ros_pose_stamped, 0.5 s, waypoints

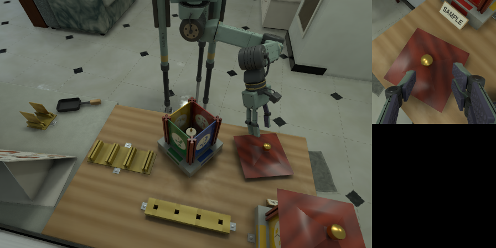R 745 172 159, 46 22 -86, 45 -90 1, 56. Base. Camera 1129 -158 724, -60 9 -79, 13 99 2
pose: {position: {x: 0.7455, y: 0.1724, z: 0.1590}, orientation: {x: -0.938, y: -0.221, z: -0.259, w: 0.058}}
gripper: {position: 0.0560}
base: {forward: 0.0000, left: 0.0000, turn_left: 0.000}

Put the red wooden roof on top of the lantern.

pose: {position: {x: 0.7706, y: 0.2022, z: 0.1030}, orientation: {x: -0.930, y: -0.250, z: -0.259, w: 0.070}}
base: {forward: 0.0001, left: 0.0000, turn_left: 0.000}
